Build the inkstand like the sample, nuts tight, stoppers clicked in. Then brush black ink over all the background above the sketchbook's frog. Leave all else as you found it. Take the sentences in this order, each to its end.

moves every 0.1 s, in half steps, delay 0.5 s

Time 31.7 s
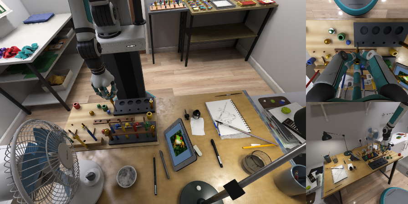C550 R440627374500600497563498423009t500489646i512496645m508511646r492511647l488497646e434484437

hold
R498514501
R498530501
R499540502
R499546502
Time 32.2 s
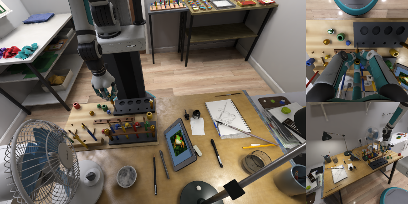C550 R440629374500600497563498423009t500489646i512496645m508511646r492511647l488496647e434484436

R497546503
R497540503
R499528504
R499518504
R497514503
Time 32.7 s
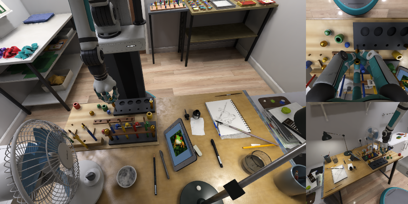C550 R440636374500600497563498423009t500489646i512496645m508511646r492511647l488496647e435487431

R497512503
R497506503
hold
Rt500514491r514479483l521510485
hold
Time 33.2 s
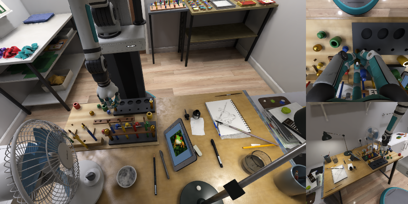C550 R440645374500600497563498423010t500489646i512497645m508511647r492511647l488496647e435492423

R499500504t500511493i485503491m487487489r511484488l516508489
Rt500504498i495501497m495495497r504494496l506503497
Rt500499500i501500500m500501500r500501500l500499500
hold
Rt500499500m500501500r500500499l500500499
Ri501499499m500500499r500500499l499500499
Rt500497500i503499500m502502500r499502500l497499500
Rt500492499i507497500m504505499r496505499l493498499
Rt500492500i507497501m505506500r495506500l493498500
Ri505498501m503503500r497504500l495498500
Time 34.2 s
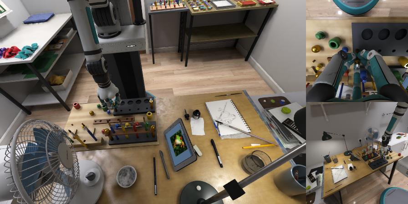C550 R440647374500600497563498423014t500487646i514497646m509513647r491513647l487496647e435493421

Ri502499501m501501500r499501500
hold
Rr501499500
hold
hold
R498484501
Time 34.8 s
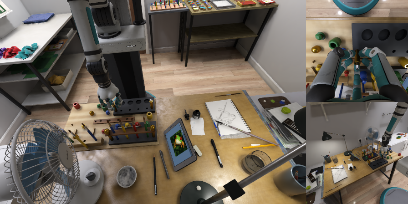C550 R440647374500600497563498423028t500479646i520494646m513518647r487518647l480494646e436493421

R498468501
R498454501
R498446501
R491452504500504500500
R481466507500510500500
R460478516501524498500
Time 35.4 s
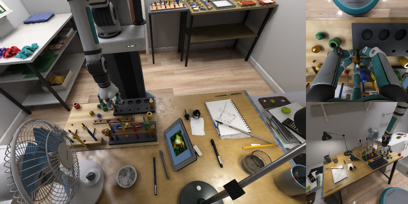C550 R440646374500600497563498423027t500479646i521494646m513518646r487518647l479493647e435492422

R439486524501538496500
R423494530502554494500
R415502534502566492500
R416518532502568494500
R427534529502562494500
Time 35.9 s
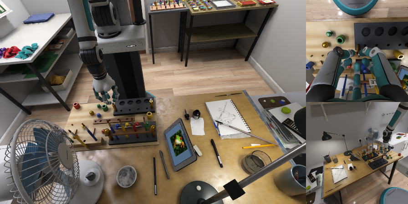C550 R438634374500600497561497420027t500479646i521494646m513518646r487518647l479493647e434486432

R451546519499548496500
R474552511499534498500
R492544506500518500500
R498530501
R499514502
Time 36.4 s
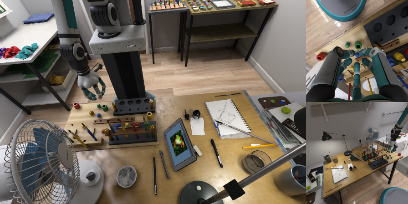C550 R418634382504600497512497401027t500479646i521494646m513518646r487518647l479493647e424484436

hold
hold
hold
R500512500
R500524500
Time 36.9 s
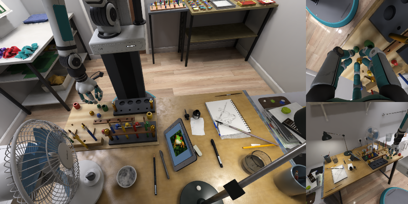C550 R411646385506600496484497401027t500479646i521494646m513518646r487518647l479493647e418490427

R500528500
R499526502
R501524504
R499522502
R499520502
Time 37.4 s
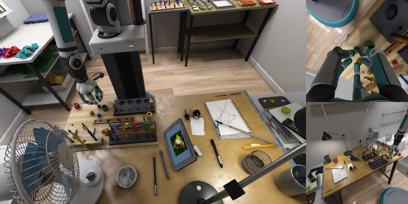C550 R411648385505600496484496401027t500479646i521494646m513518646r487518647l479493647e418491425

R499516502
R499510502
hold
hold
hold
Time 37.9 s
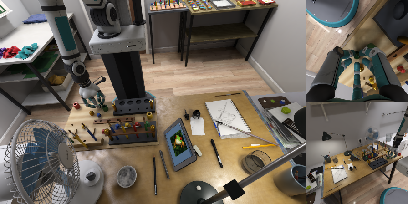C550 R411655385505600496485497401027t500479646i521494646m513518646r487518647l479493647e416496418

Rt500503500i497501500m498498500r502497500l504501500
Rt500505500i495501500m497496500r503496500l505502500
Rr503496500l505502500
Rt500505500i495501500m497496500r503496500l505502500
Rt500505500i495502500m497496500r503496500l505502500
Rt500505500i495502500m497496500r503495500l506502500
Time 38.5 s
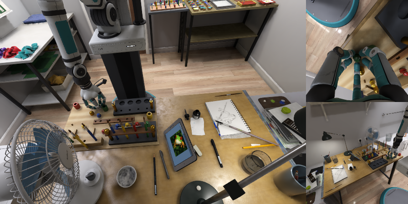C550 R411658385505600496484496401027t500479646i521494646m513518646r487518647l479493647e415498416

Rt500501499i499500499m499499499r501498499l502500499
Rt500508495i488503493m493490493r507489492l512504492
Rt500515490i478507485m487481485r514481484l522507484
Rt500521486i472509479m483476479r518476478l528509478
Rm483478480r517477479l527509479
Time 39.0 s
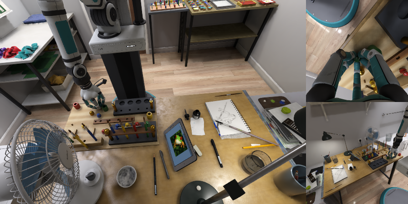C550 R411658385505600496484497401016t500485647i515495647m510514647r491513647l485495647e415498416

Rl527509480
hold
hold
R499486502500498500500
R499470502500496500500
R502452499500492500500
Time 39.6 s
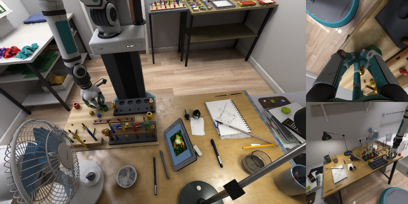C550 R411658385505600496484497401011t500487646i513496646m508512646r492511646l488496646e415498416

R509440496500486500500
R523446494500482500500
R535462487500480500500
R540486483500484500500
R540504483500486500500
R526518489
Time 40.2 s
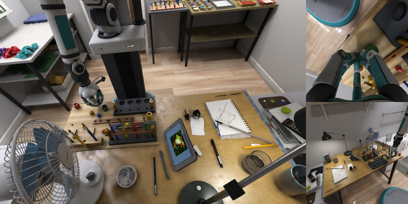C550 R411652384506600496488497401011t500487646i513496646m508512646r492511646l488496646e417494421

R509520496501496498500
R499512502
R498502501498500499500
hold
hold
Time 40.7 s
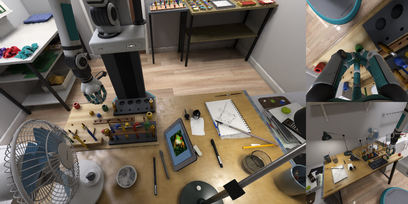C550 R420644381506600497504497400011t500487646i513496646m508512646r492511646l488496646e423490426

R499500502
R499502502
R499506504
R498508501
R498506501
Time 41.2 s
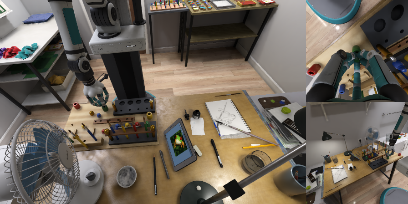C550 R422647380506600497506496400011t500487646i513496646m508512646r492511646l488496646e424492423

R499506502
R499506502
hold
hold
hold
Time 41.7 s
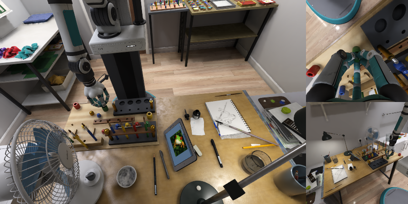C550 R422649380506600497506496400011t500487646i513496646m508512646r492511646l488496646e423493422

R499502504t500519487m484477480
R499506502
R499508502
R499510502
R499514502
R499518502
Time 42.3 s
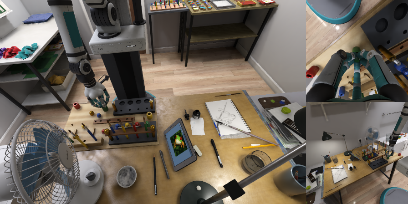C550 R422650380506600497506496400011t500487646i513496646m508512646r492511646l488496646e423493421

R499522502
R501526502
R501530502
R498500499
R500500500
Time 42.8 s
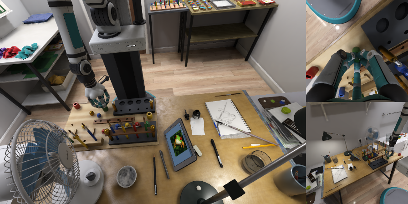C550 R422651380506600496506496400011t500487646i513496646m509512646r492511646l488496646e423494419

hold
hold
hold
hold
R501488504
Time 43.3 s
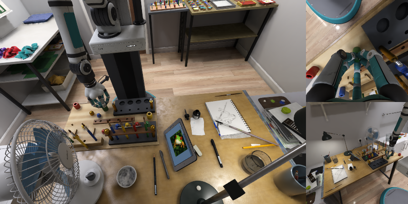C550 R421651380506600496506496400011t500487645i513496646m509511646r492511646l488496646e423494420

R505470506501498498500
R519456514501492498500
R536454525500486500500
R558464536500480500500
R575478544500474500500
R583490545500468500500
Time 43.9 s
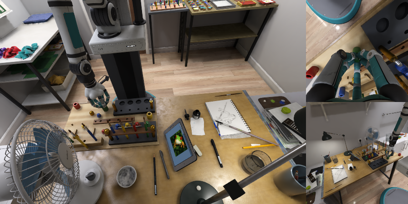C550 R422650380506600497506496400011t500487645i513496646m509511646r492511646l488496646e423494421

R584496541501466498500
R585498531501466498500
R588498519501466498500
R591498508501466498500
R592498498501468498500
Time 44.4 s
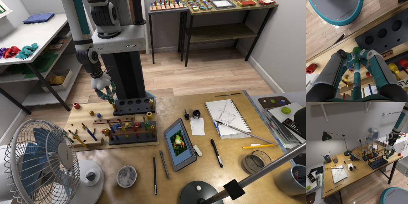C550 R434641388506600498521497402011t500487645i513496646m509511646r492511646l488496646e431486432

R593500487499470498500
R591502480501472498500
R578504481501478498500
R560510486501484498500
R535516494
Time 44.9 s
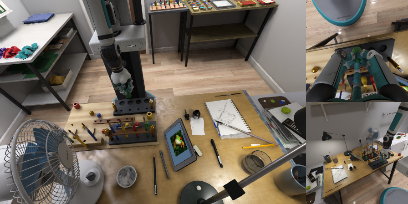C550 R459640395507600500552497414011t500487645i513496646m509511646r492511646l488496646e442485435

R513518498499496498500
R502510501
R498502501
R498498501
hold
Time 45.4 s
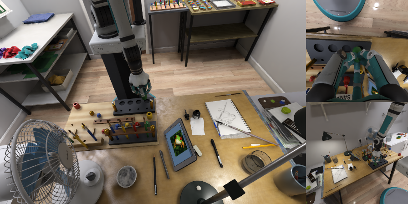C550 R482642391506600502570497429011t500487645i513496646m509511646r492511646l488496646e454490431

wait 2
R498500501499500502500l527508479
R498502499498500506500
R498504499496500505500
R498504499497500503500
R498506501
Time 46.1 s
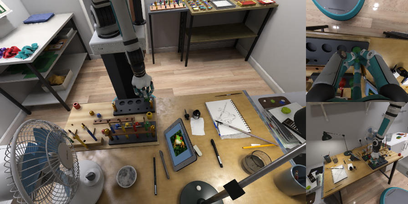C550 R484645390507600502571496430011t500487645i513496646m509511646r492511646l488496646e456492429

R498508501
R498508501
R498508501
R498508501
R499508502
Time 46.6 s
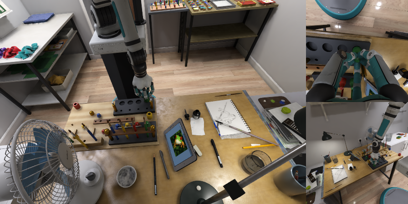C550 R484646390504600500571498430011t500487645i513496646m509511646r492511646l488496646e457492429

R499506502
hold
hold
R498500501t500510494i485505491m491488491r509487491l515505491
Rt500499500i499500500m500499500r500499500l501500500
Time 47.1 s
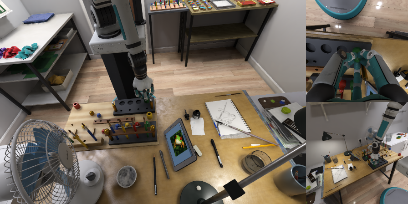C550 R484649389504600500571498430011t500487645i513496646m509511646r492511646l488496646e458494427

Ri501500500m500501500r500501500l499500500
Ri501500500m500501500r500501500
Rt500500499m500500499r500500499l499500499
Rt500499499i501500499m500500499r499501499
Rt500495500i504498500m503504500r497504500l495498500
Rt500493500i506498500m503505500r496505500l493498500
Rt500495501l494498501
Ri502499501m501502501l497499501
Rr499500501
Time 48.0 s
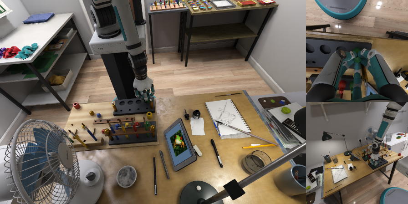C550 R484650390504600500571497430015t500485646i515495646m510513646r491513647l486496646e459495426

hold
hold
hold
R498482501
R498466501
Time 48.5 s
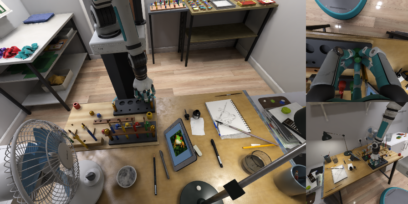C550 R484650390504600500571498430027t500479646i521493647m513518647r487518647l480494647e459495426

R494462498499502502500
R489466495499504502500
R473476478500510500500
R455486462501516498500
R438492449501524498500
R428492440500532500500
R428494440498536499500
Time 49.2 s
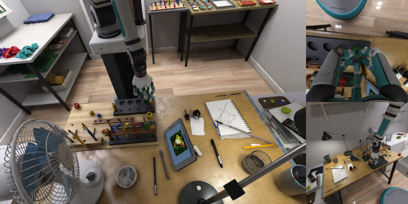C550 R483644389503600500571498430027t500479646i520493647m513518647r487517647l480494647e456492430

R433496445498536499500
R438498449498536499500
R438500449498536499500
R438500449498536499500
R438498447498536501500
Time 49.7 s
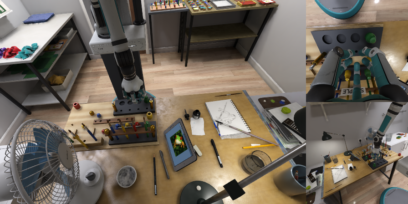C550 R470640378504600500556498417027t500479646i520493647m513518647r487517647l480494647e448491427

R436500446498536501500
R433502443498536499500
R429504442498534499500
R431506443498530501500
R445510453498524501500
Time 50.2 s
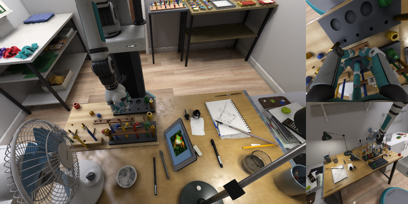C550 R453640362505600497524496403027t500479646i520493647m513518647r487517647l480494647e440494421

R461516468498514499500
R479520486498506499500
R492522498
R499514502
hold
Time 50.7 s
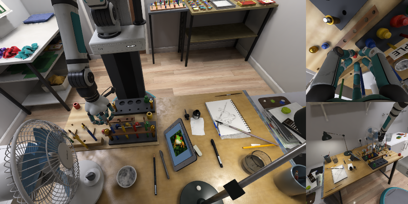C550 R434642346503600495492495400027t500479646i520493647m513518647r487517647l480494647e431499413

hold
hold
R499512502
R500524500
R498528499
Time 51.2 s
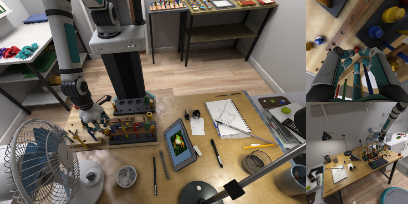C550 R429647341503600494485494401027t500479646i520493647m513518647r487517647l480494647e429504408

R498526501
R499524504
R499522502
R499520502
R499516502
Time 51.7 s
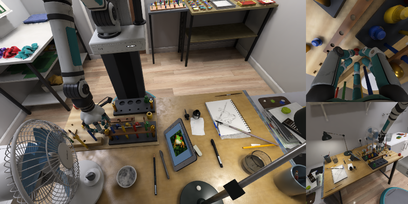C550 R429650341503600494485494401027t500479646i520493647m513518647r487517647l480494647e429506406

R498508501
hold
hold
R499498502
Rt500501500i498501500m499498500r502498500l502500500
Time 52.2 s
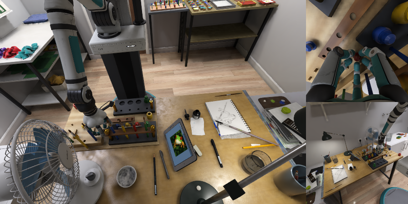C550 R429657341503600494485494401027t500479646i520493647m513518647r487517647l480494647e429510403

Rt500504500i495502500m497495500r504495500l505501500
Ri494502500
Rt500504500i494502499m496495499r504495499l505502499
Rt500504500i494502499m496495499r504495499l505502499
Rt500504500i499501499r501499499l505502500
Rt500505500m500500499l502501500
Rt500504498i493503496m496494496r505493496l505502497
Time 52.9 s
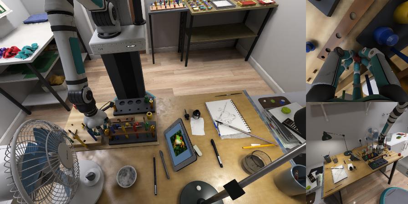C550 R429658341503600494485494401022t500481646i518494647m511515647r489515647l482494647e429511402

Rt500511493i481506489m489485489r512484489l516505489
Rt500517488i472509481m483476481r518476480l525508481
Rt500519487i471510479m482475479r519475478l527509480
Rm482476479l526509480
Rr518477479
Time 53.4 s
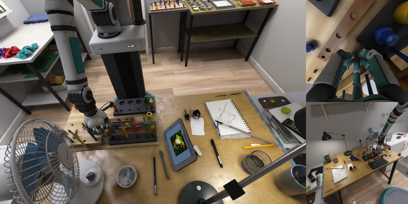C550 R429658341503600494485494401015t500485647i515495647m510513647r491513647l486496647e429511402

hold
Rr519477479
R499496502
R499482502500502500500
R494466505500504500500
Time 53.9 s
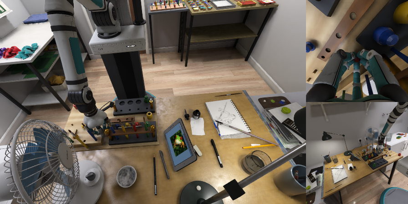C550 R429658341503600494485494401011t500486646i513495646m508511646r492510646l487496646e429511402

R478450519500508500500
R461444535500514500500
R444452548500518500500
R430468561500522500500
R423480565500526500500
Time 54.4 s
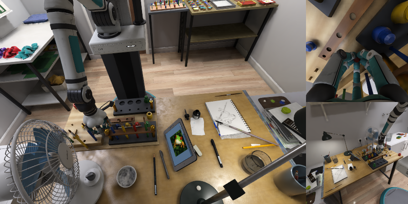C550 R429656341503600494484494402011t500486646i513495646m508511646r492510646l487496646e429510403

R422486567502530501500
R422492567502530501500
R422498567499530502500
R422500569499530502500i472509480m484476479r520478479l526510479
R422500567502528501500
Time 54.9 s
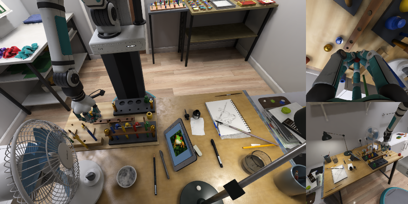C550 R415644353502600493468494406011t500486646i513495646m508511646r492510646l487495646e423499414

R424502568502524501500
R427504564499522502500
R438506555499516502500
R454510543502510501500
R472514525502506501500
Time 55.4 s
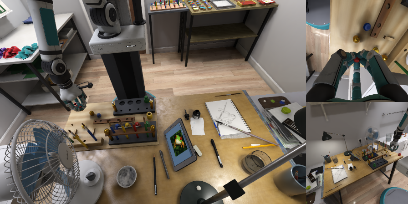C550 R393643372500600493442494419011t500486646i513495646m508511646r492510646l487496646e413493424

R488516511
R497510503
hold
hold
hold
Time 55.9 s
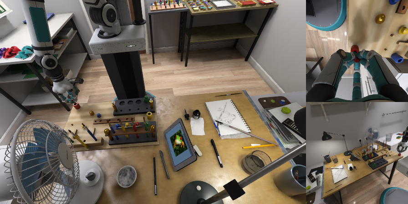C550 R377645386499600493430494429011t500486646i513495646m508511646r492510646l487496646e404492430

R502500501
R502504499
R502506499
R502506501
R502506501
R499506502
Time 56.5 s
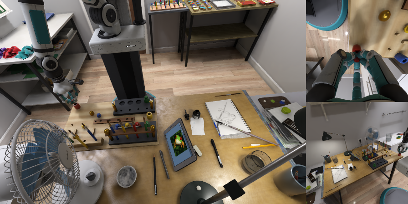C550 R376647387498600494430494429011t500486646i513495646m508511646r492510646l487496646e402494429

R499504502
R501502502
hold
hold
hold
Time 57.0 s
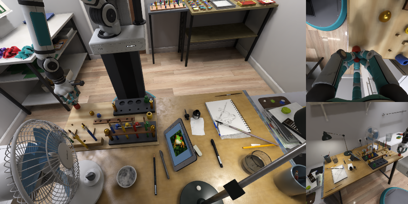C550 R376649386498600494430494429011t500486646i513495646m508511646r492510646l487496646e401495427

R499500502
R499506502
R499508502
R500508500
R500514500
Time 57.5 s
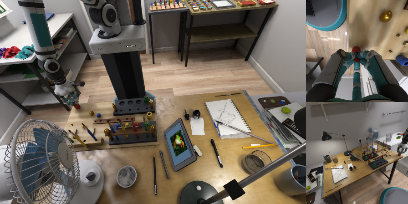C550 R376650386498600494430494429011t500486646i513495646m508511646r492510646l487496646e401495427

R501518502t500519487i473508481r520479480l527510479
R501522502i472510479m483477479r518476479l527508480
R501526502
R499530502
R500500500
